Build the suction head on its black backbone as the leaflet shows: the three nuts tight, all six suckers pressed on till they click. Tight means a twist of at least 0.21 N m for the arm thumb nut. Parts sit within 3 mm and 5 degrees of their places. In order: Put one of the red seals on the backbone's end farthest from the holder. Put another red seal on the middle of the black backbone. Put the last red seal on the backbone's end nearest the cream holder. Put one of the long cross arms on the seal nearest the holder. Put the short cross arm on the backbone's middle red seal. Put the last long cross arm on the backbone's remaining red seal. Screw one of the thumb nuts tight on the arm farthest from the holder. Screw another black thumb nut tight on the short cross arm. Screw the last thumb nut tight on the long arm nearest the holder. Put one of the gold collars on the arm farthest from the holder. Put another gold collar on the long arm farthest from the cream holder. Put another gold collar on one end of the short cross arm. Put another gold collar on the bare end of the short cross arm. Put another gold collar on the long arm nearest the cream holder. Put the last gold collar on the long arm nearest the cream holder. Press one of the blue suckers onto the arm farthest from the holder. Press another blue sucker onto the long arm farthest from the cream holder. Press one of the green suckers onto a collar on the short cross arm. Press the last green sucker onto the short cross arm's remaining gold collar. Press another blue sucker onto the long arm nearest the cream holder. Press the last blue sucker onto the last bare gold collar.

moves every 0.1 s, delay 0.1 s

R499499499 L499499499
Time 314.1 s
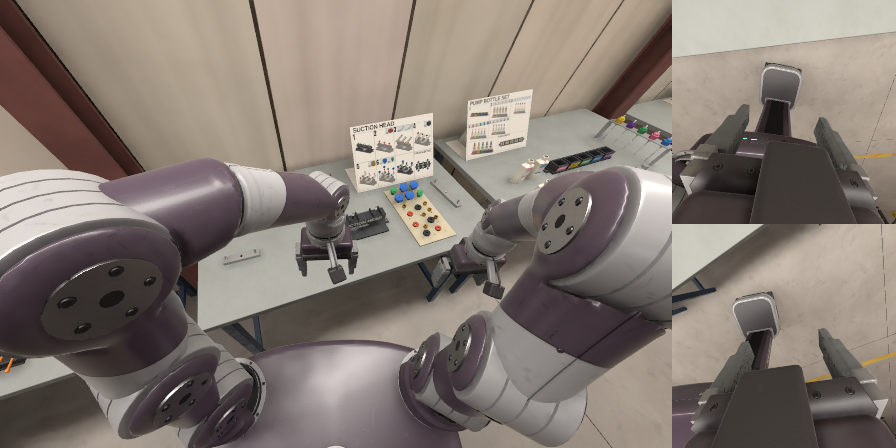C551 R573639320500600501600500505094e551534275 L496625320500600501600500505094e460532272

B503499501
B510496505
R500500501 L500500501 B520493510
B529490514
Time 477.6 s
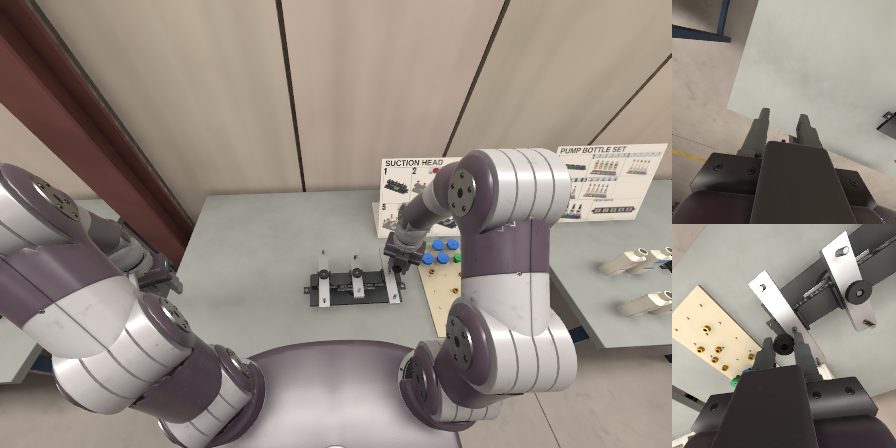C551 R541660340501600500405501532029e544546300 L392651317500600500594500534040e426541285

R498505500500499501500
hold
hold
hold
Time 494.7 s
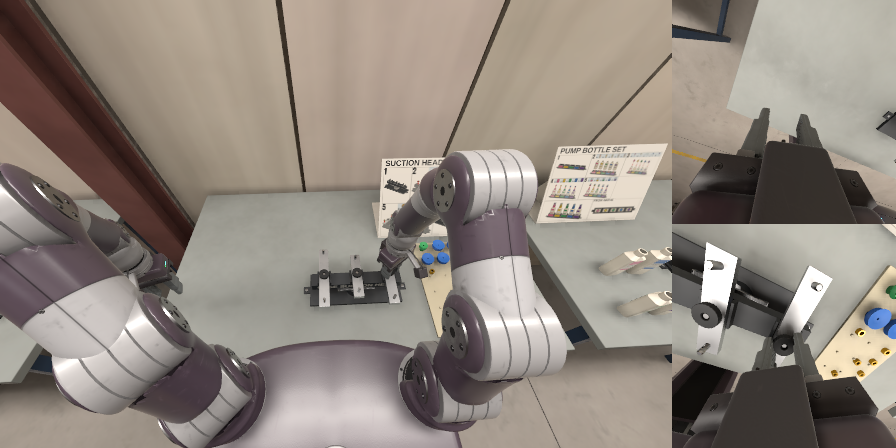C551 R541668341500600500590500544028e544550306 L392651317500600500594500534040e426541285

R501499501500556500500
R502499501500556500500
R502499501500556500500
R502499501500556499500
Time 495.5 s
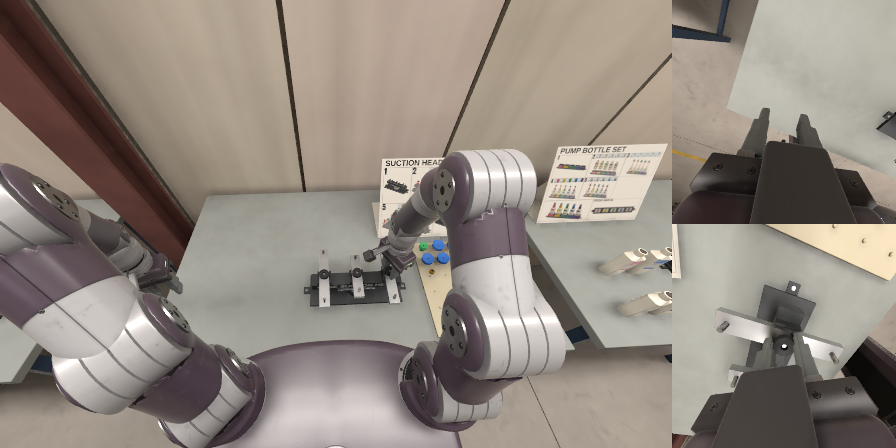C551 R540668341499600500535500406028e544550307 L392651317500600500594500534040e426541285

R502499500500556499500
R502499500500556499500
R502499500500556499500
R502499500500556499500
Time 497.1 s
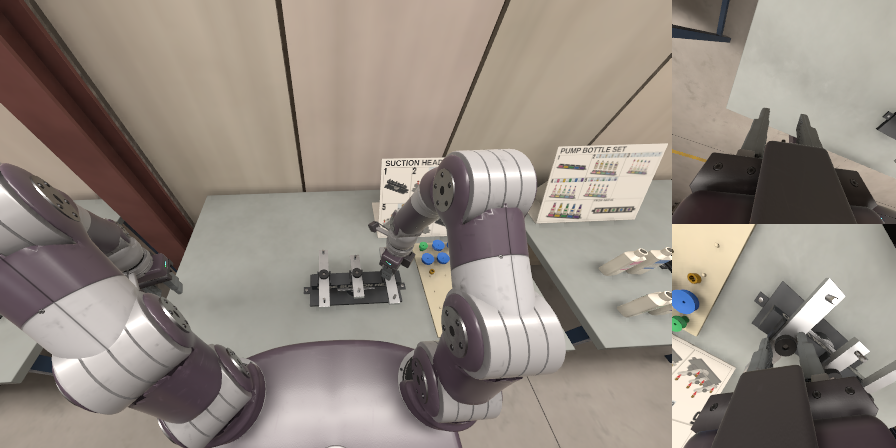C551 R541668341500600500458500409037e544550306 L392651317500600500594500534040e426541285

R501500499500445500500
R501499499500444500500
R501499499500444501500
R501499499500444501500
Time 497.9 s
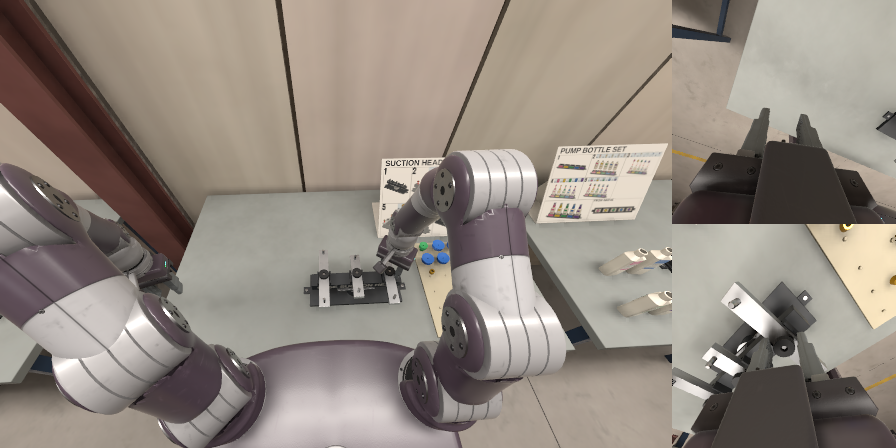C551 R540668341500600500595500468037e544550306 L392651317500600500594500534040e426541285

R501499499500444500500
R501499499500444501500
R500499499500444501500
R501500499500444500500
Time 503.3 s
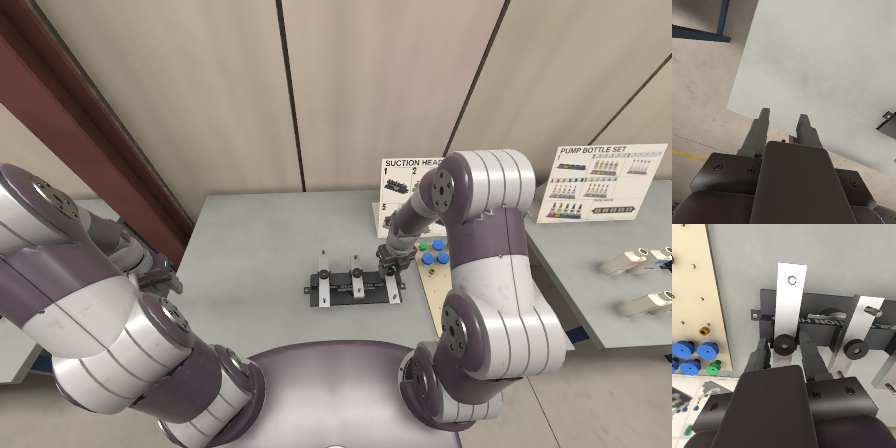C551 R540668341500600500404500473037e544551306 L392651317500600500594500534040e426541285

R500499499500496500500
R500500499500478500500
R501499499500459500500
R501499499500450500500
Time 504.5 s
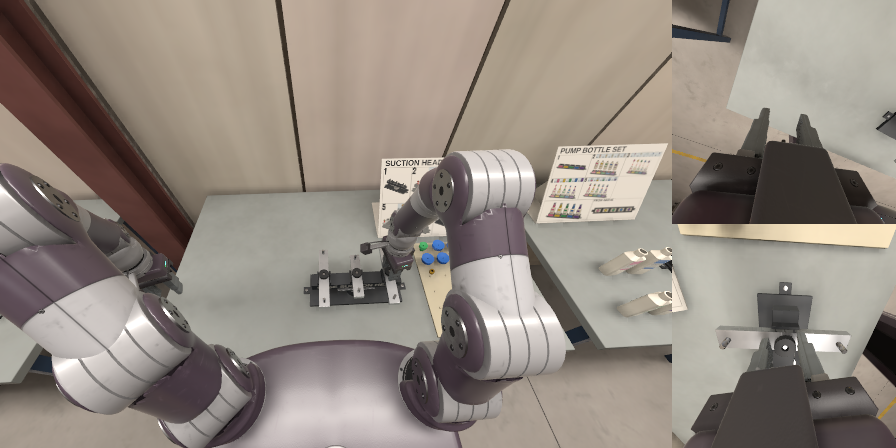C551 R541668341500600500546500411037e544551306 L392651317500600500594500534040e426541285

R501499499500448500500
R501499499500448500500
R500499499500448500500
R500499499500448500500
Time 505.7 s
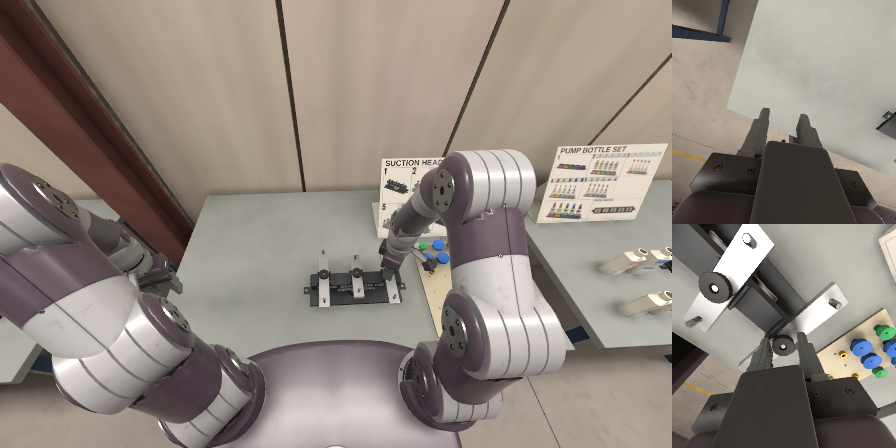C551 R540668341500600500533500594037e544551306 L392651317500600500594500534040e426541285

R501499499500489500500
hold
R500500499501500500479
hold
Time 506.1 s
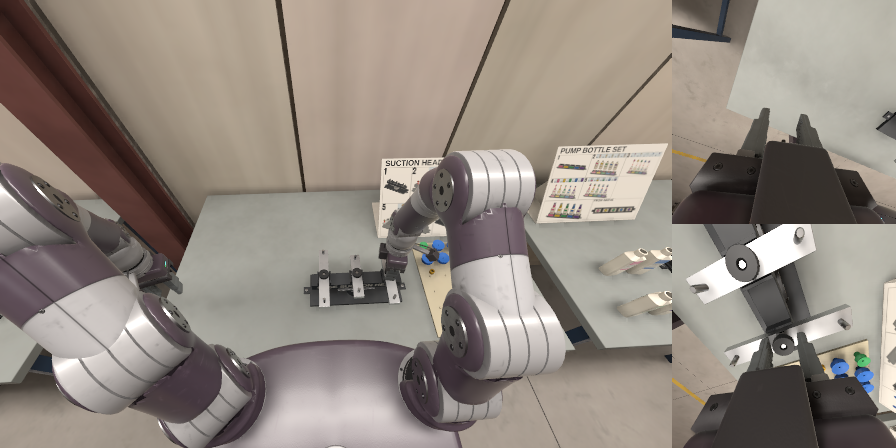C551 R541668341500600500516500599036e544551306 L392651317500600500594500534040e426541285

R501499500
hold
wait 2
R501499500500522500500
R501499500500544500500
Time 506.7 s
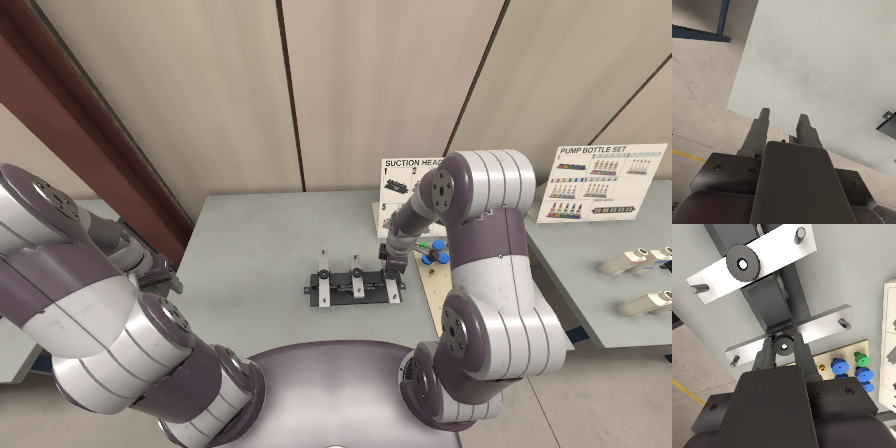C551 R541668341500600500519500598028e544551306 L392651317500600500594500534040e426541285

R501499500500553500500
R501499500500553500500
R501499501500553500500
R501499501500553500500
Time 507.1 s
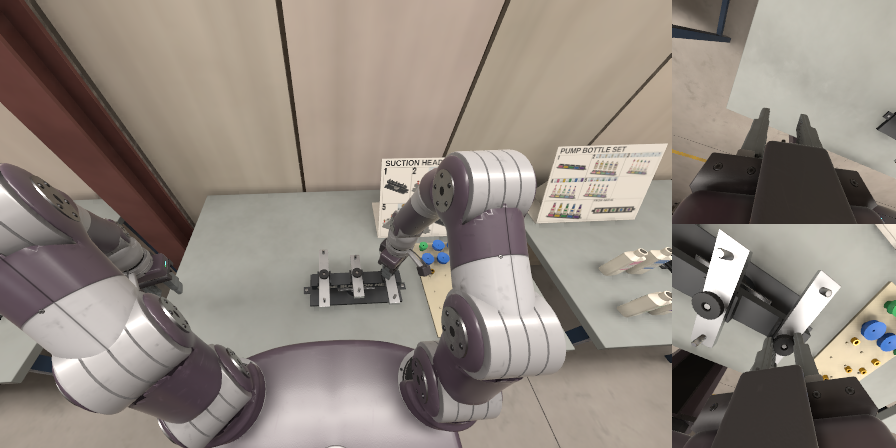C551 R540668341500600500582500557028e544551307 L392651317500600500594500534040e426541285

R501499501500553499500
R501499501500553499500
R502499501501553499500
R502499501501552499500
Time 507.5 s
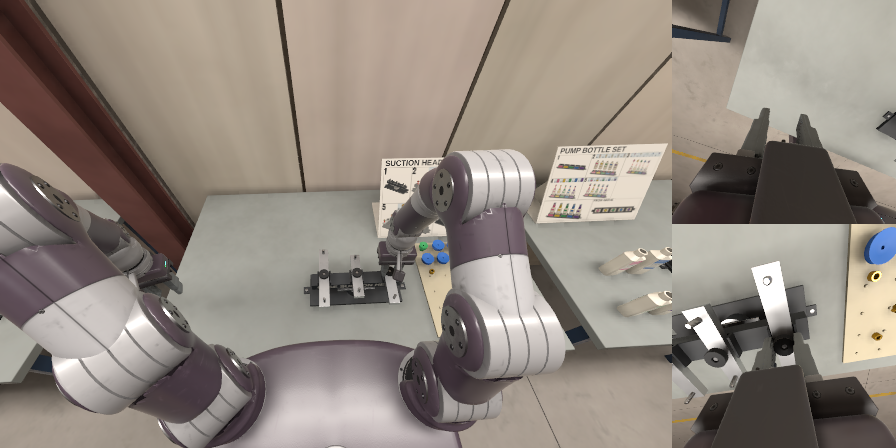C551 R540668341499600499598500482028e544551307 L392651317500600500594500534040e426541285

R502499501500542499500
R502499501500530499500
R502499501500525499500
R502499501500524499500
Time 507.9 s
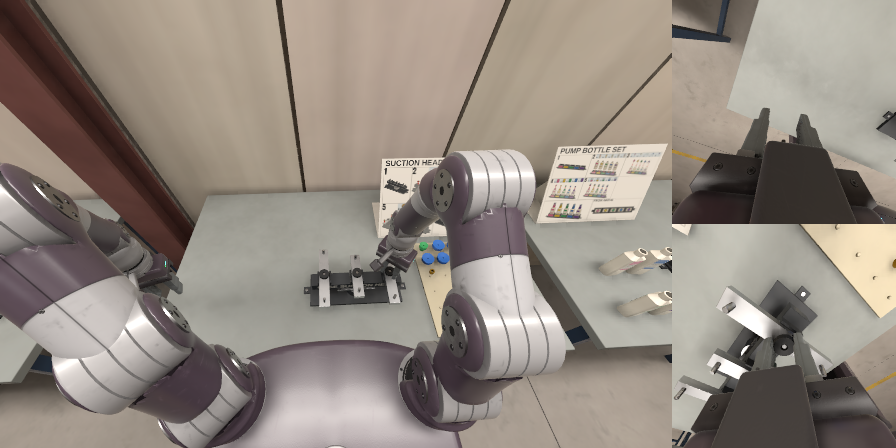C551 R540668341499600500570500429028e544551307 L392651317500600500594500534040e426541285

R502499501500524499500
R502499501500524499500
R502499501500524499500
R502499500500524499500
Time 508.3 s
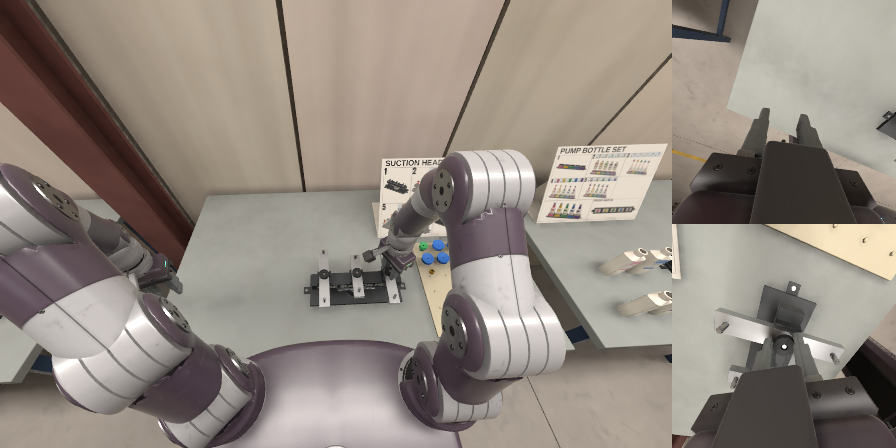C551 R540668341499600500546500411028e544551307 L392651317500600500594500534040e426541285

R502499500500525499500
R502499500500525499500
R502499500500525499500
R502499500500525500500
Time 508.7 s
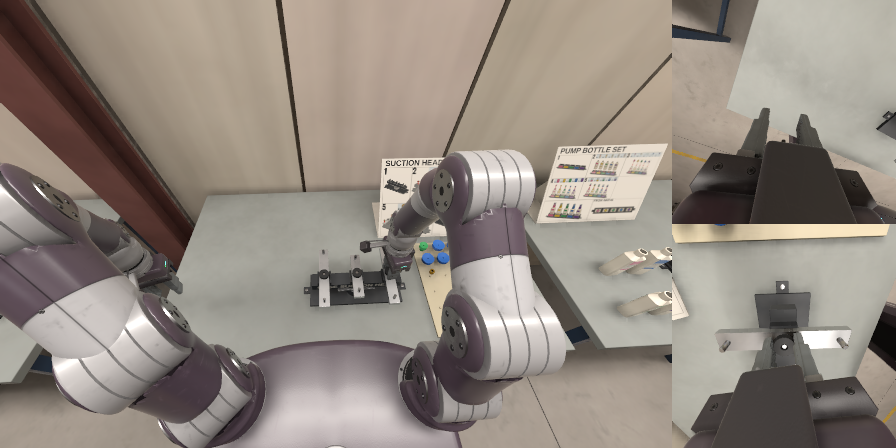C551 R540668341500600500512500401028e544551306 L392651317500600500594500534040e426541285

R502499500500525500500
R502499500500524500500
R501500499500496500500
hold
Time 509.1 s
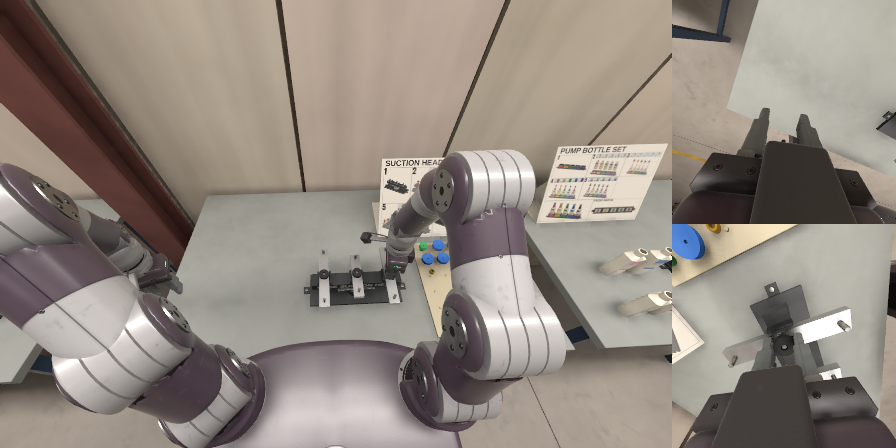C551 R540668341499600500483500401029e544551306 L392651317500600500594500534040e426541285

hold
hold
hold
R501499499500513500500
R501499499500526500500
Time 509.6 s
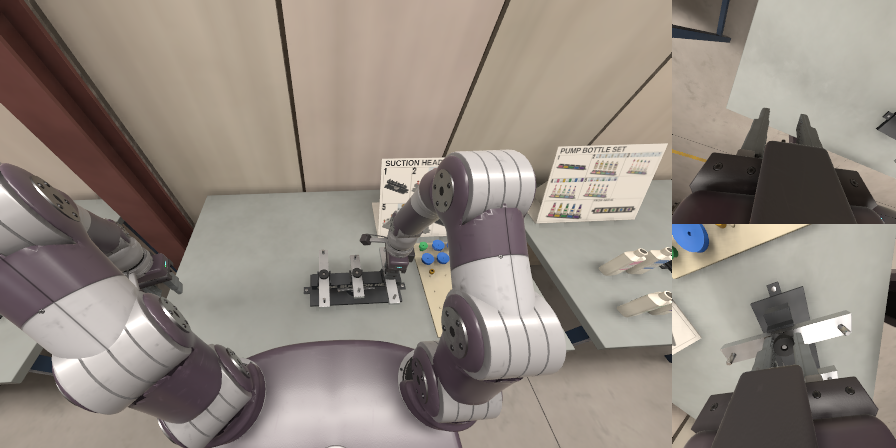C551 R540668341500600500487500401029e544551306 L392651317500600500594500534040e426541285

R501499499500530500500
R500500499500526500500
R500500499500515500500
hold
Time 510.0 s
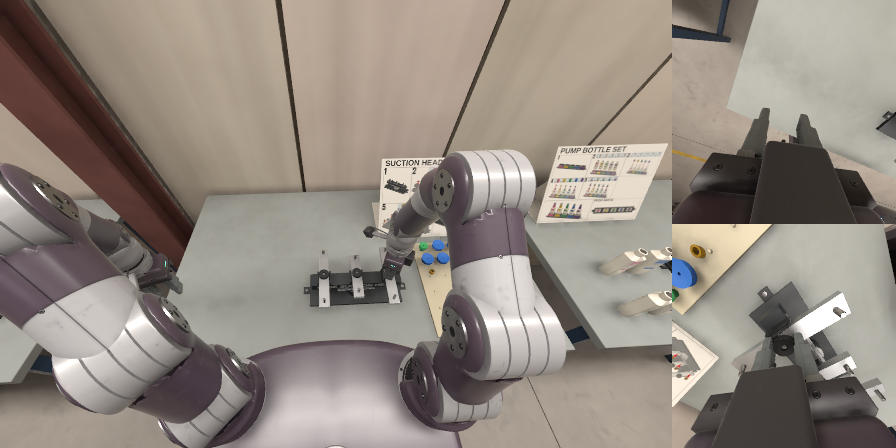C551 R540668341499600500456500410029e544551306 L392651317500600500594500534040e426541285

R501499499
R501499499500501500500
hold
hold
R501499499500504500500
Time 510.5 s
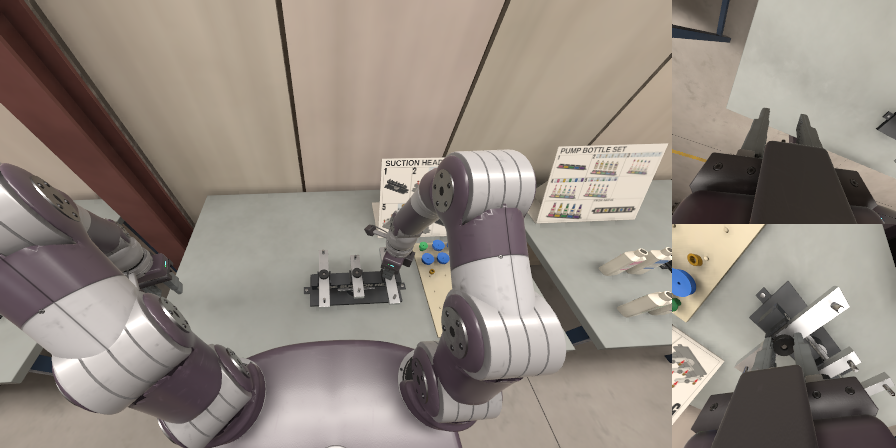C551 R540668341500600500454500411029e544551306 L392651317500600500594500534040e426541285

R501499499500507500500
R501499499500509500500
R501499499500509500500
R500499499500509500500
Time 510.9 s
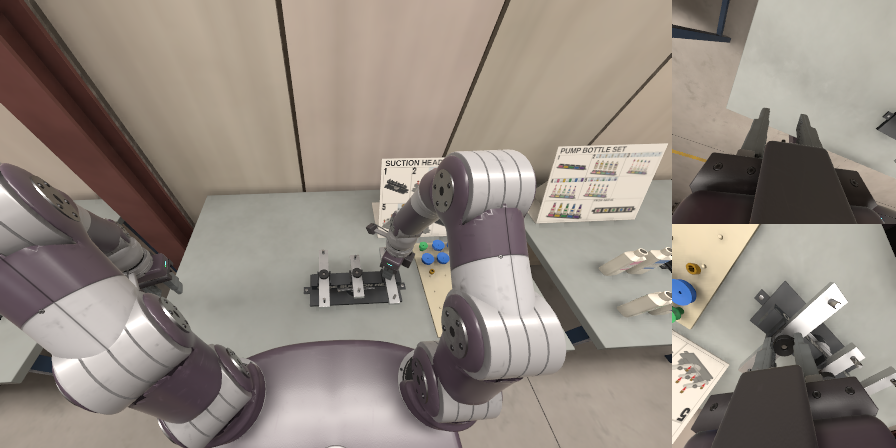C551 R540668341500600500445500416028e544551306 L392651317500600500594500534040e426541285

R500500499500508500500
R501500499500507500500
R501499499500499500500
hold
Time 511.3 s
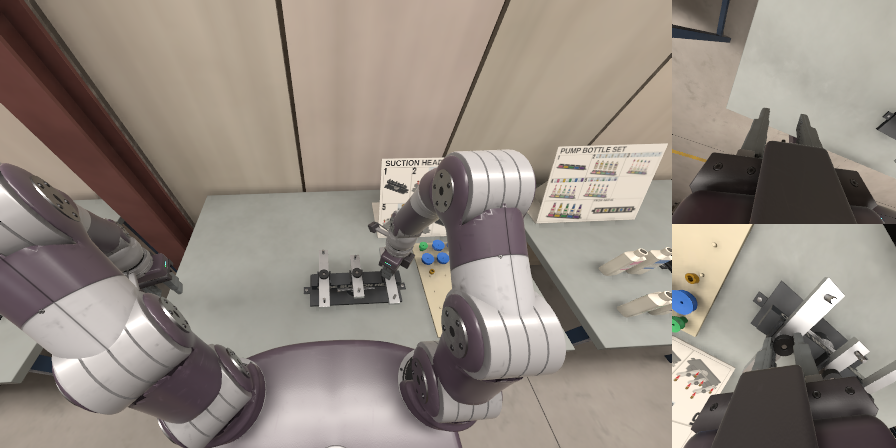C551 R540668341500600500440500420028e544551306 L392651317500600500594500534040e426541285

hold
hold
hold
R500499499500499500514
R500499499500499500511
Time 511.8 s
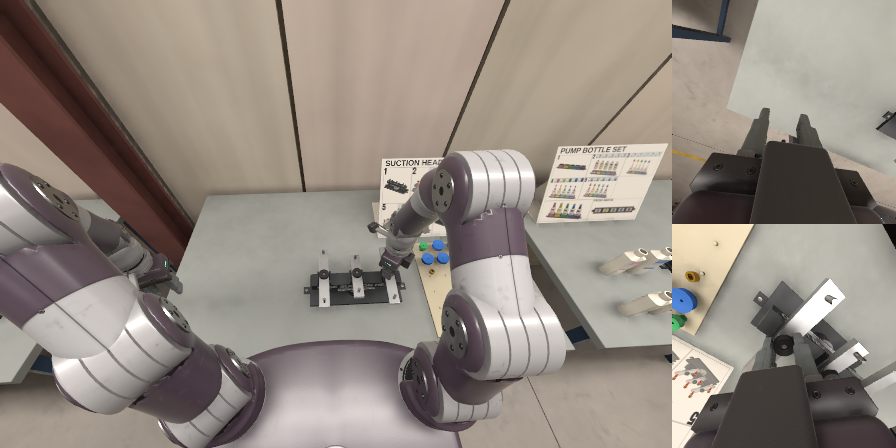C551 R540668341500600500441500419028e544551306 L392651317500600500594500534040e426541285

hold
hold
R501499499
R501494499
R502488499
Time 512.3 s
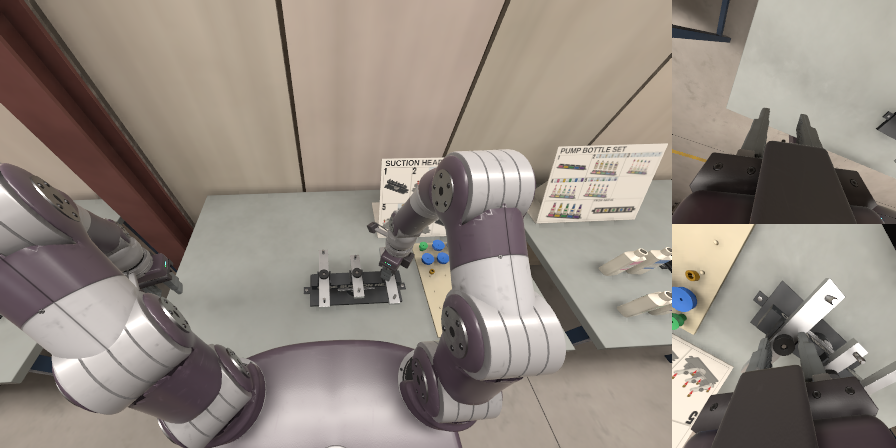C551 R540668341500600500442500419039e544550306 L392651317500600500594500534040e426541285

R508484496500495500500
R517485492500489500500
R531496488500480500500
R542509484500472500500
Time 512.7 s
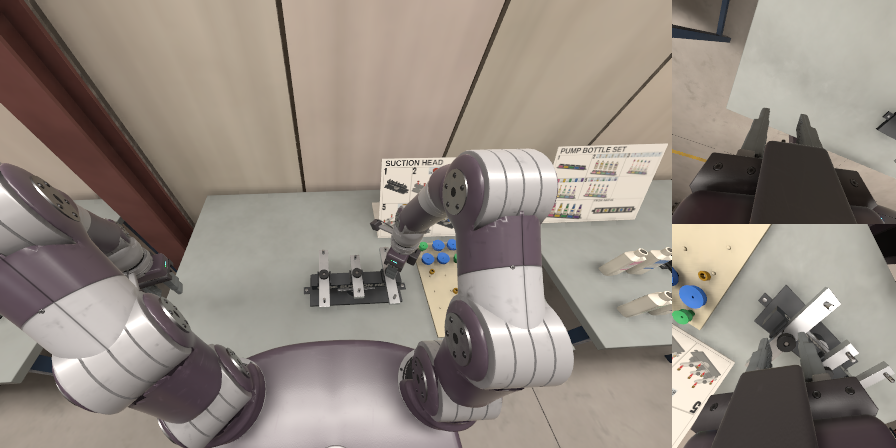C551 R545662339500600500452500412039e548547301 L392651317500600500594500534040e426541285

R547517482500469500500
R548520481500469500500
R547521481500469500500
R546522481500468499485
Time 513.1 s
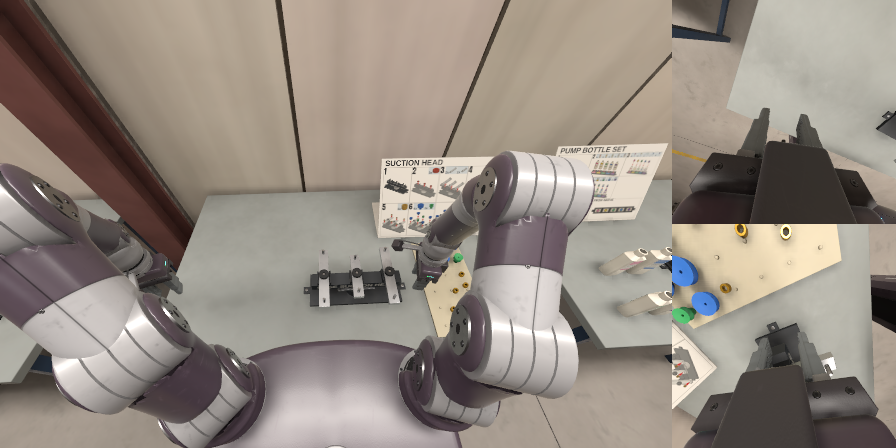C551 R567671331498600500501500400039e559550303 L392651317500600500594500534040e426541285

R546521482500468499500
R546521482500469499500
R543521483500471499500
R536521485500475498500
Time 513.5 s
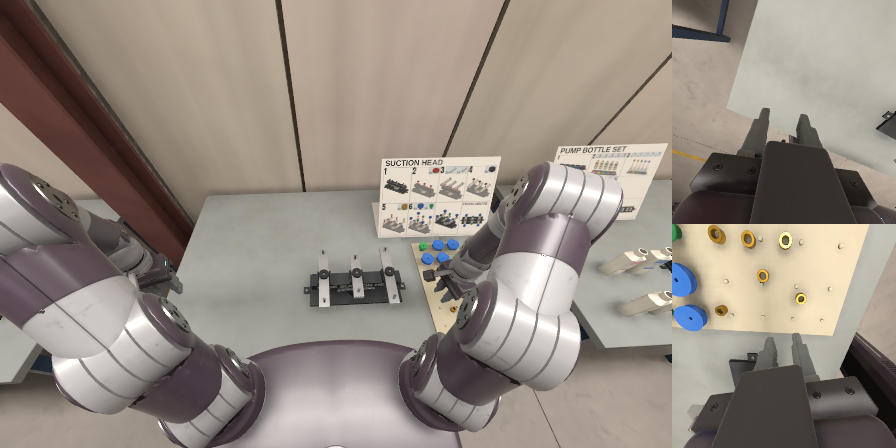C551 R586680324498600500545501411024e574558304 L392651317500600500594500534040e426541285

R523518490500484498500
R510514496
R503508498
hold
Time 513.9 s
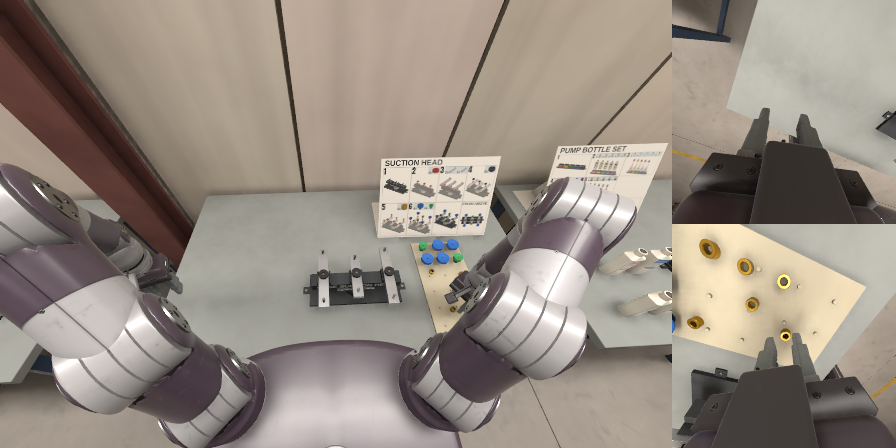C551 R592686322499600500557500418024e580563305 L392650317500600500594500534040e425541285

hold
hold
hold
hold
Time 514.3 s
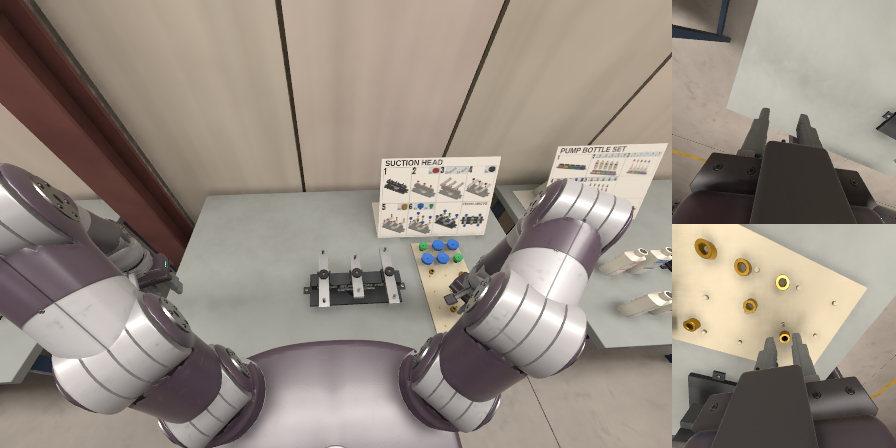C551 R593686322500600500557500418024e580563305 L392651317500600500594500534040e426541285

R499499500
hold
R500499500
hold
hold
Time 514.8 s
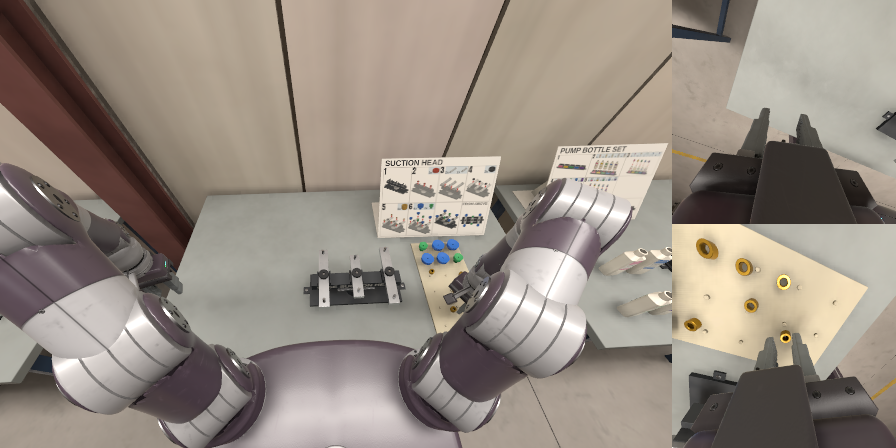C551 R592686322500600500557500418024e580563305 L392651317500600500594500534040e426541285

R500503498
R500506497
R500509498
R500511498
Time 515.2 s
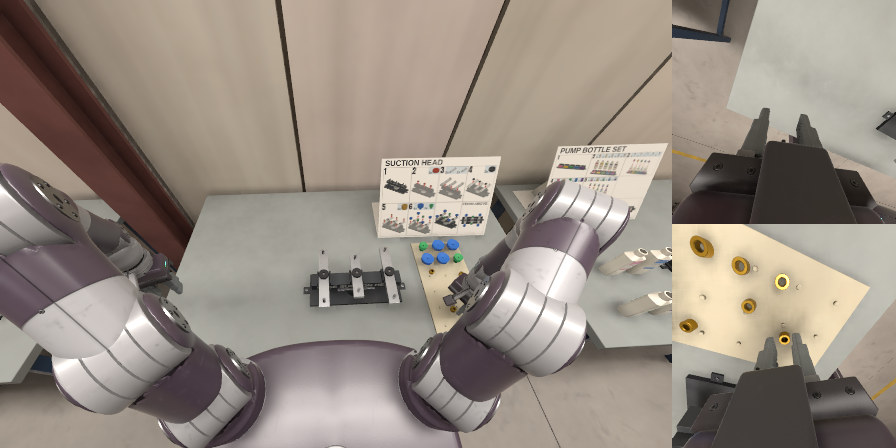C551 R592689321500600500557500418024e581565306 L392651317500600500594500534040e426541285

R500511499
R500508499
R500504499501500500500
hold
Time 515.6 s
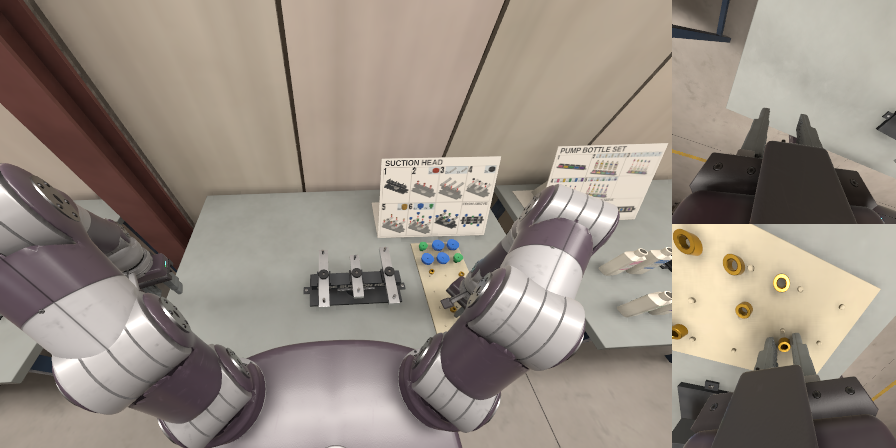C551 R593693321500600500557500418024e582568307 L392651317500600500594500534040e426541285

hold
R500499499500500500485
hold
hold
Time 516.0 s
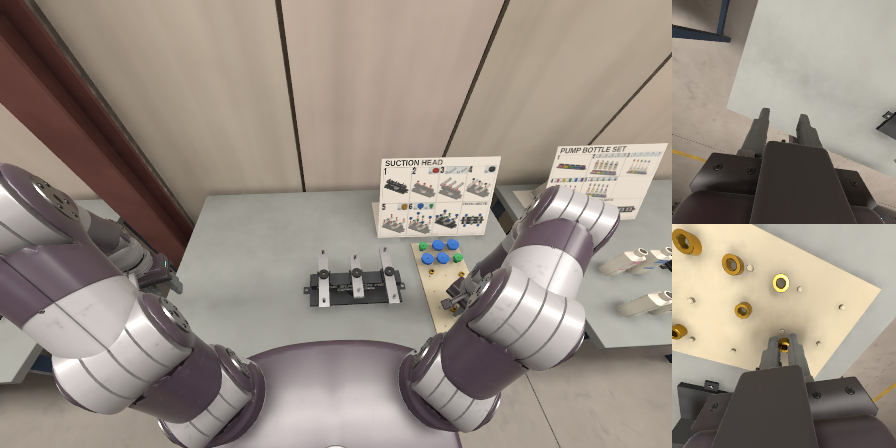C551 R593693321500600500557500418015e582568307 L392651317500600500594500534040e426541285

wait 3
R500493500
R498486500
R491478502
R483473505
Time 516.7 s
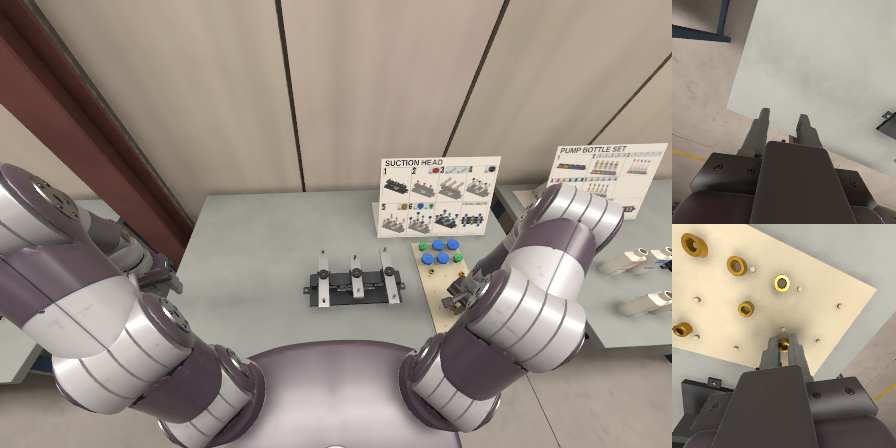C551 R591687322500600501557500418015e579563305 L392650317500600500594500534040e425541285

R471472510
R462473514
R458474515
R457474515
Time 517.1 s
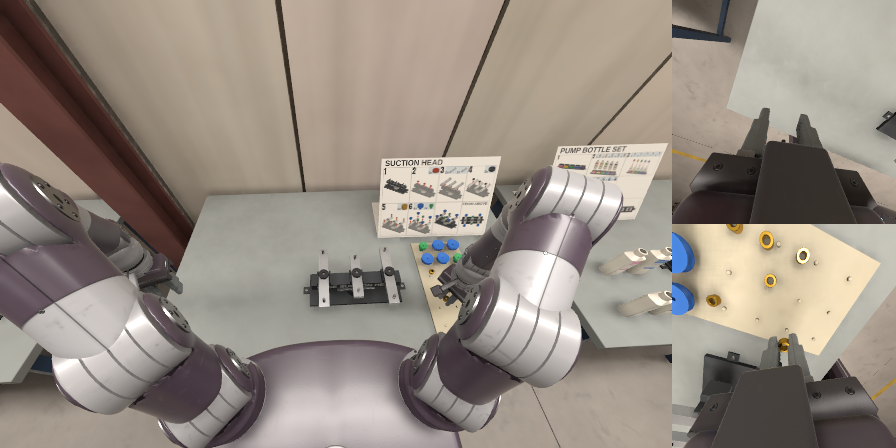C551 R576675327501600500557500418015e565554304 L392651317500600500594500534040e426541285

R457475515
R457475515
R456478515
R455481516
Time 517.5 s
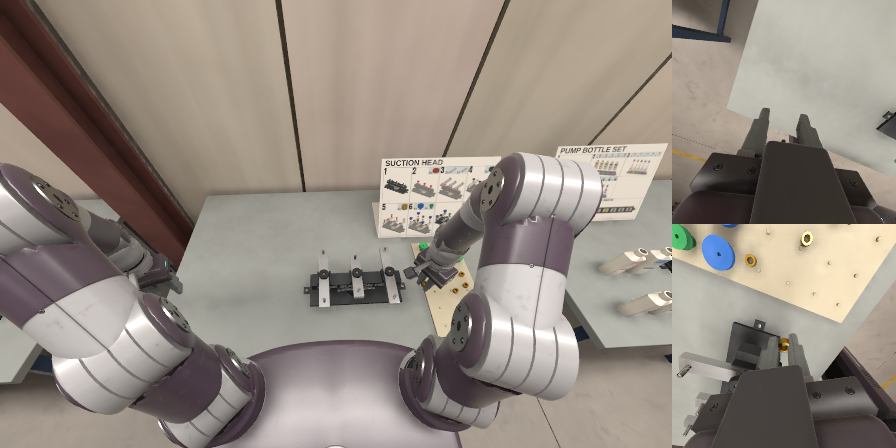C551 R560666333501600500557500418015e552547300 L392651317500600500594500534040e426541285

R454486517
R453490517
R452493518
R451496518
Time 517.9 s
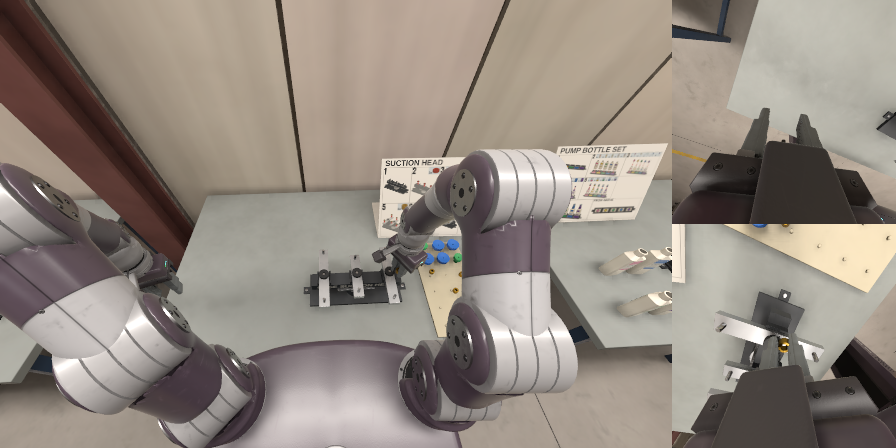C551 R540661340501600500557500418015e542546301 L392651317500600500594500534040e426541285

R451497518
R451497518500500501500
R451496518
R451496517
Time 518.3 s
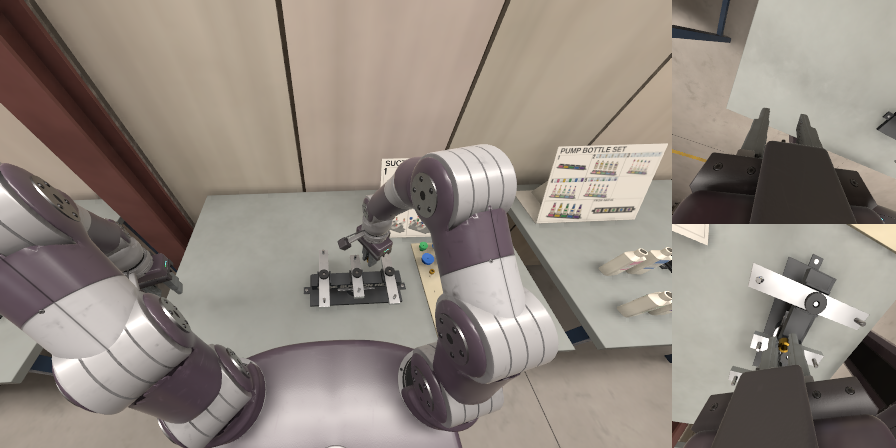C551 R519659348501600500557499418015e532550306 L392651317500600500594500534040e426541285

R451496518
R452497517
R456498516
R462499514
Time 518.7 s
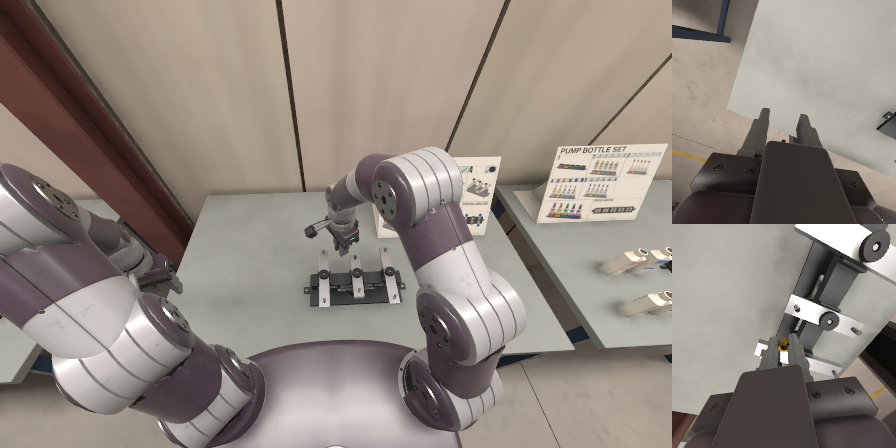C551 R496658356501600500557499418015e522555311 L392651317500600500594500534040e426541285

R476503508
R489506503
R498505500
hold
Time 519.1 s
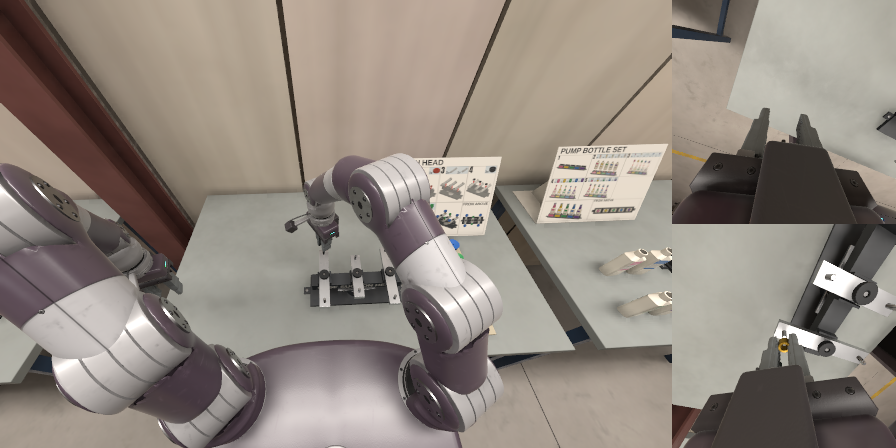C551 R489660358500600500557500418015e518559313 L392651317500600500594500534040e426541285

R501500499
hold
hold
R500501499
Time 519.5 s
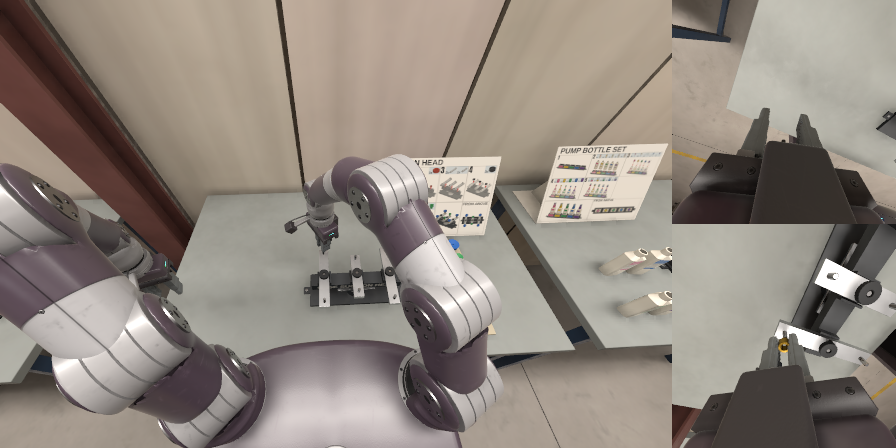C551 R489660358500600500557500418015e518559313 L392651317500600500594500534040e426541285

R500503498
R500504498
R500504498
R500504498
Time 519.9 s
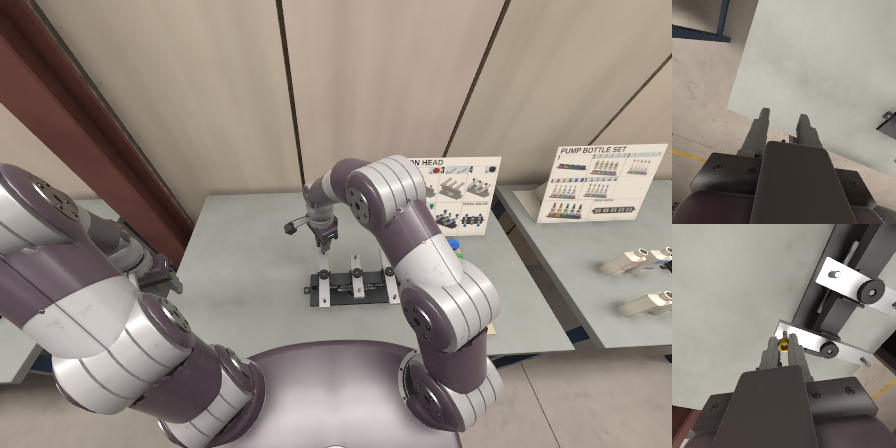C551 R489662358500600500557500418015e517560313 L392651317500600500594500534040e426541285

R500504498
R500504498
R500504499
R501504499
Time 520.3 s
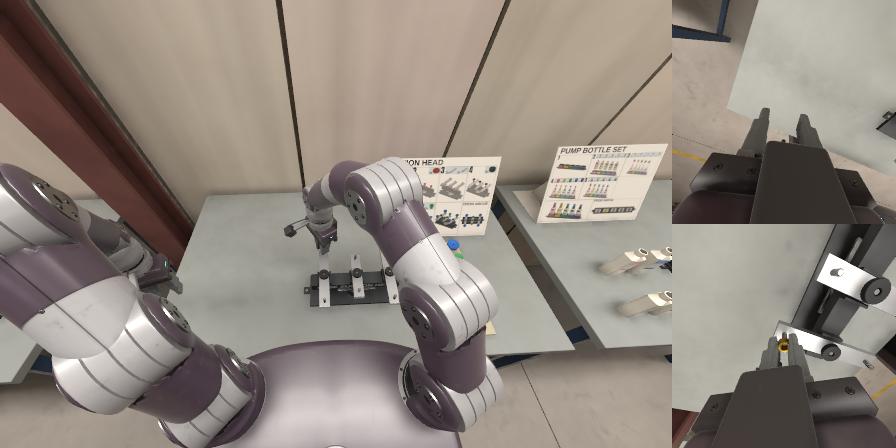C551 R489664357500600500557500418015e517561314 L392651317500600500594500534040e426541285

R501504499
R501505499
R500506499
R500505499
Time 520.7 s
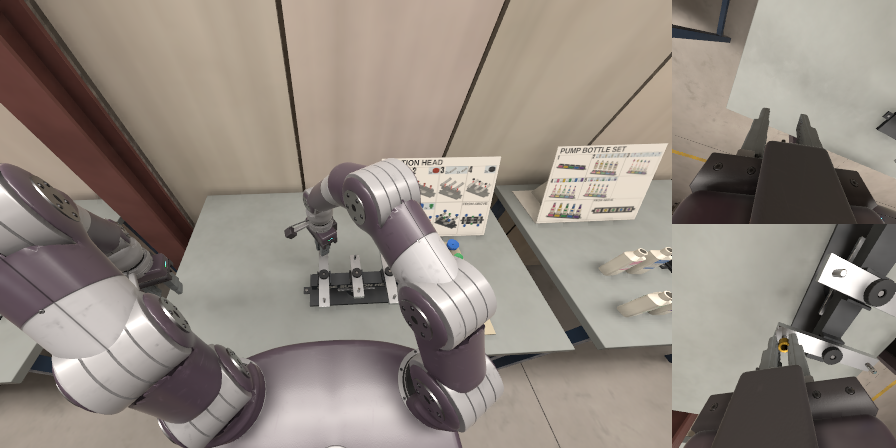C551 R488666358500600500557500418015e516562315 L392651317500600500594500534040e426541285

R500504499
R500504499
R500504500
hold
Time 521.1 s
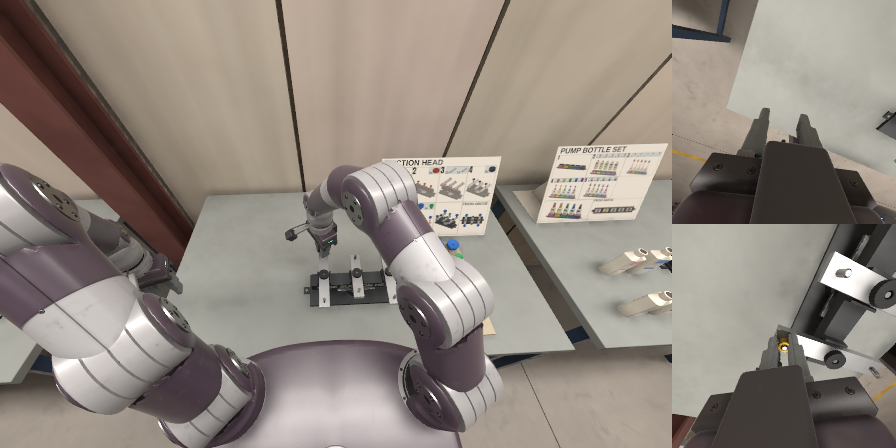C551 R489668358500600500557500418015e516563315 L392651317500600500594500534040e426541285

R500500499
hold
hold
R500499499500500500514
